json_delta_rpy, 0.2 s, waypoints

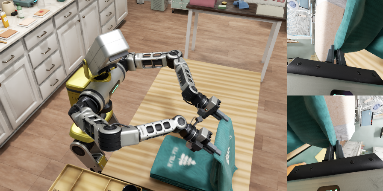R 658 -177 1096, 85 0 -52, 52 0 85, 8. L 659 31 1097, 85 0 -52, -52 0 -85, 8. Base. Camera 652 -987 2048, -28 71 -64, 93 36 -1

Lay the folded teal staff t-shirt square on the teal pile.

{"right": {"position": {"x": -24.6, "y": -0.1, "z": -16.6}, "rotation": {"roll": 0.0, "pitch": 2.3, "yaw": 0.1}, "grip": 0.04}, "left": {"position": {"x": -24.9, "y": 0.7, "z": -16.5}, "rotation": {"roll": 0.1, "pitch": 2.1, "yaw": 0.3}, "grip": 0.05}, "base": {"forward": -0.1, "left": 0.0, "turn_left": 0.0}}
